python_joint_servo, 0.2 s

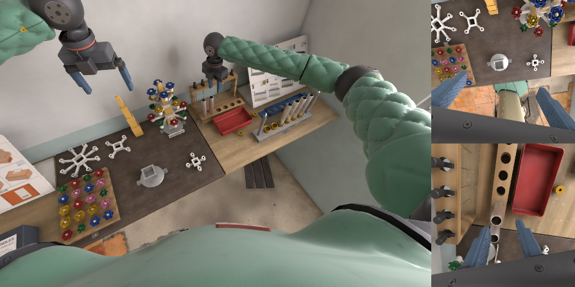R joints 66 31 -78 91 69 -89 104, 821 -83 222, -1 0 -100, -72 -69 0, 40. L joints 74 60 -68 130 -91 101 -111, 588 254 464, 0 0 -100, 0 -100 0, 110. Torso joints 945. Base. Camera 135 -5 839, 52 -6 -85, -12 -99 0
right.servo_j([1.148, 0.539, -1.356, 1.585, 1.209, -1.560, 1.812])
right.gripper.move(0.040)
left.servo_j([1.297, 1.048, -1.180, 2.277, -1.583, 1.771, -1.941])
left.gripper.move(0.110)
torso.move(0.945)
base.move(0.000, 0.000, 0.000)

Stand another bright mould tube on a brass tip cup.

right.servo_j([1.126, 0.503, -1.368, 1.541, 1.178, -1.531, 1.810])
left.servo_j([1.298, 1.046, -1.180, 2.277, -1.583, 1.772, -1.938])
